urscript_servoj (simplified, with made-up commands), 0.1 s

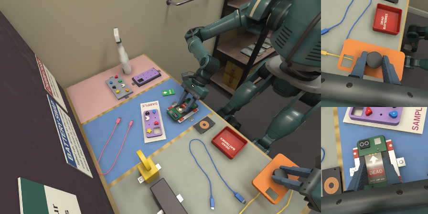R joints 54 42 -64 114 -147 82 61, 522 -158 38, 60 3 -80, 4 -100 0, 37. L joints 49 48 -30 92 -88 96 -53, 495 241 117, 4 -56 -83, -100 -9 0, 32. Torso joints 261. Base. Camera 814 172 584, -29 -55 -78, -84 54 -7
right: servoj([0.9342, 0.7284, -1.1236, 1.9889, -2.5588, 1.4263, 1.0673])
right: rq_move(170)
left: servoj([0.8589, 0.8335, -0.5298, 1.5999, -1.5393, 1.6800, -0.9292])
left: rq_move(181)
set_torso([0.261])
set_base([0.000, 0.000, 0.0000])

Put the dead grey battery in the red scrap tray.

right: servoj([0.9613, 0.6987, -1.1154, 2.0111, -2.5502, 1.4791, 1.0828])
right: rq_move(186)
left: servoj([0.8589, 0.8326, -0.5304, 1.5979, -1.5398, 1.6796, -0.9305])
left: rq_move(255)
set_base([0.000, 0.000, -0.0001])
